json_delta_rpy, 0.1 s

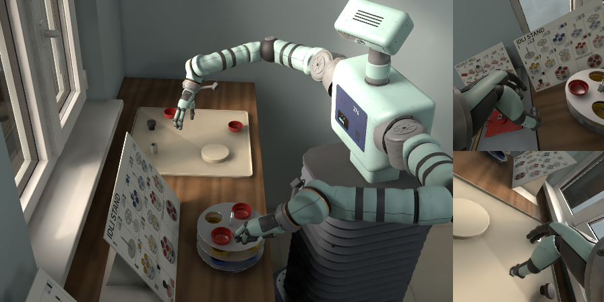R 510 -415 93, 0 0 -100, 73 68 0, 66, tips 13 0 104, 18 78 105, 4 79 105. L 515 328 232, 1 -35 -94, -100 1 -2, 26, tips 13 -13 91, 13 -66 92, 6 -37 63. Base. Camera 841 1094 1070, -25 -77 -58, -96 28 5

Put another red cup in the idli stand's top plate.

{"right": {"position": {"x": 2.3, "y": -23.4, "z": -2.9}, "rotation": {"roll": 0.2, "pitch": 0.0, "yaw": -3.7}}, "left": {"grip": 0.32}}
